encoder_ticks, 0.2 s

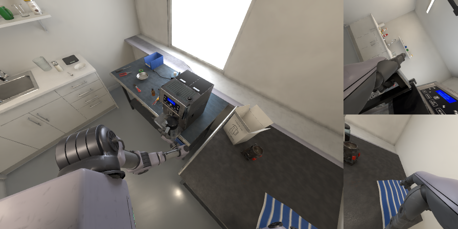R joints 16 -9 99 -18 -78 12, 558 -247 286, 2 -1 -100, 97 -25 2, 96, tips 15 -12 123, 26 105 125, 5 106 125, -11 40 66, -27 38 59. L joints 3 3 61 88 104 33, 314 470 187, 41 88 24, 90 -43 2, 0, tips 65 -96 79, 22 -47 70, 5 -46 65, -12 -44 60, -29 -49 59. Torso joints 752. Base. Head 67 56. Camera 187 66 963, 22 52 -83, 92 -39 0
2229,1942,3178,1838,1165,2185,96,15,-12,123,26,105,125,5,106,125,-11,40,66,-27,38,59,2087,2086,2744,3054,3233,2423,0,65,-96,79,22,-47,70,5,-46,65,-12,-44,60,-29,-49,59,752,0,0,2048,2813,2682

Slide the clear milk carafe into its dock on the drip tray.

2229,1941,3177,1837,1166,2185,96,15,-13,123,26,106,125,5,106,125,-11,40,66,-27,37,59,2100,2089,2732,3057,3232,2429,0,65,-96,79,22,-48,66,5,-47,61,-12,-45,56,-30,-49,58,752,0,0,2048,2813,2682
